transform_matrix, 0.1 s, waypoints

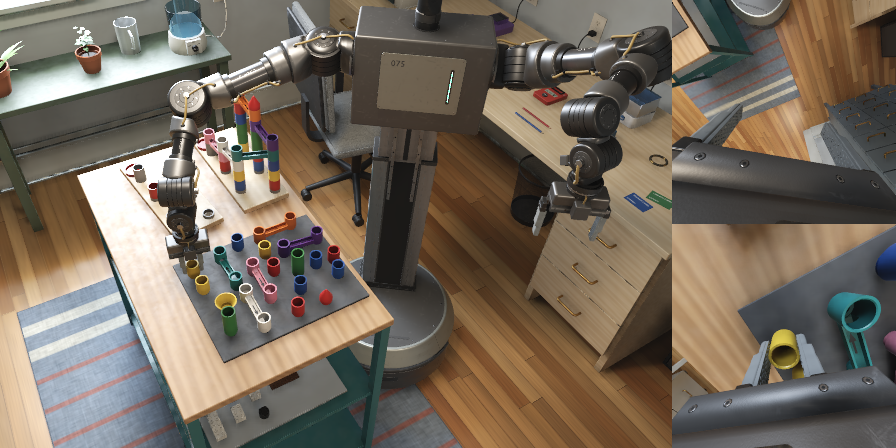R 438 -575 42, 0 0 -100, -41 91 0, 35. L 539 329 419, 1 0 -100, 0 100 0, 110. Base. Camera 1524 -93 1368, -70 -6 -71, -11 99 3
right matrix: -0.913 -0.409 0.001 0.438 -0.409 0.913 0.000 -0.575 -0.001 -0.001 -1.000 0.042; gripper: 0.035
left matrix: -1.000 0.003 0.009 0.539 0.003 1.000 0.003 0.329 -0.009 0.003 -1.000 0.419; gripper: 0.110
base: 0.000 0.000 0.000

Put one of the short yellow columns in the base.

right matrix: -0.914 -0.407 0.002 0.437 -0.407 0.914 -0.003 -0.575 0.000 -0.003 -1.000 0.053; gripper: 0.000
left matrix: -1.000 0.003 0.007 0.538 0.003 1.000 0.002 0.330 -0.007 0.002 -1.000 0.419
base: 0.000 0.000 0.001
